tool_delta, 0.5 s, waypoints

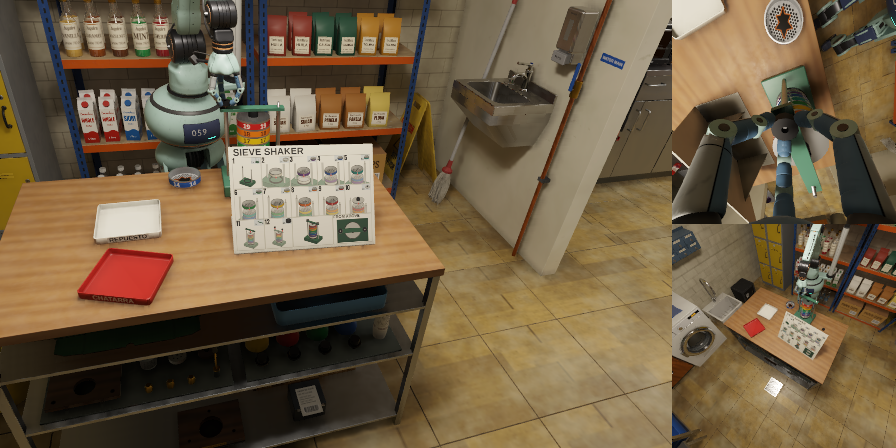R -297 567 1437, -1 100 0, 57 0 82, 26, tips 0 -20 146, 19 11 146, -18 11 146. Base. Camera 879, 5 57 82, 100 -8 0

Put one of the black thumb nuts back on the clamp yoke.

R501501501499500626485t500513495i483491492m517491491 B500500500
